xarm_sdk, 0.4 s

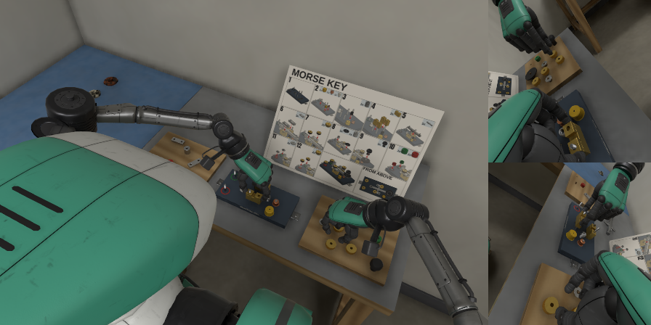R 431 -240 77, 0 0 -100, 23 97 0, 10, tips 16 29 124, 15 65 125, 6 43 74, -10 40 66, -21 39 59. L 461 -5 62, -2 0 -100, 3 100 0, 23, tips 15 -21 124, 14 -73 125, 6 -45 63, -10 -43 56, -22 -42 51. Base. Camera -45 -220 849, 58 28 -77, 44 -90 1
right.set_servo_cartesian([430.8, -239.8, 77.0, -179.9, 0.1, 166.6])
right.set_gripper_position(93)
right.move_thumb(15.6, 28.8, 123.8)
right.move_index(15.5, 65.4, 125.3)
right.move_middle(6.1, 43.2, 74.1)
right.move_ring(-10.1, 40.3, 65.9)
right.move_little(-21.5, 39.3, 59.2)
left.set_servo_cartesian([460.8, -4.9, 61.7, 179.9, -1.2, 178.4])
left.set_gripper_position(207)
left.move_thumb(14.6, -20.5, 124.1)
left.move_index(14.0, -72.9, 125.1)
left.move_middle(6.4, -44.9, 62.6)
left.move_ring(-10.4, -42.9, 55.6)
left.move_little(-21.8, -41.7, 50.6)
base.move(0.0, 0.0, 0.0)

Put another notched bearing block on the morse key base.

right.set_servo_cartesian([430.7, -239.7, 77.0, -179.9, 0.1, 166.6])
right.set_gripper_position(94)
right.move_thumb(15.4, 28.6, 123.9)
right.move_index(15.4, 65.0, 124.9)
right.move_middle(6.0, 43.3, 74.3)
right.move_ring(-10.2, 40.3, 65.1)
right.move_little(-21.2, 39.1, 58.7)
left.set_servo_cartesian([461.4, -5.8, 52.0, 179.9, -1.1, 178.4])
left.set_gripper_position(75)
left.move_thumb(17.5, -51.2, 114.3)
left.move_index(19.1, -41.9, 115.1)
left.move_middle(6.4, -45.0, 62.5)
left.move_ring(-10.6, -43.2, 55.4)
left.move_little(-21.4, -41.6, 50.5)
base.move(0.1, 0.2, 0.0)
